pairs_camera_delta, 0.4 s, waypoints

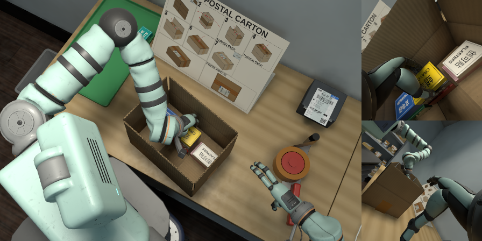R 220 179 1046, -40 -11 91, -45 -84 -31, 81, tips 13 -31 88, 18 110 90, 4 111 91. L 17 36 1223, -5 40 92, -67 67 -32, 54, tips 13 -7 105, 19 -74 105, 3 -73 105. Base. Camera 1245, 1 -35 -94

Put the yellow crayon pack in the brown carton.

R: position x=+0 y=-1 z=+0 rotation rx=+0.2 ry=+0.1 rz=+0.0 thumb thumb_x=+0 thumb_y=+0 thumb_z=+1 index index_x=+0 index_y=+0 index_z=+0 middle middle_x=+0 middle_y=-1 middle_z=+0 | L: position x=+0 y=-11 z=-28 rotation rx=-0.2 ry=-0.2 rz=+0.0 grip=+4 thumb thumb_x=+0 thumb_y=+3 thumb_z=+0 index index_x=+0 index_y=-3 index_z=+0 middle middle_x=+0 middle_y=-3 middle_z=+0 | base forward=+0 left=+0 turn_left=+0.0
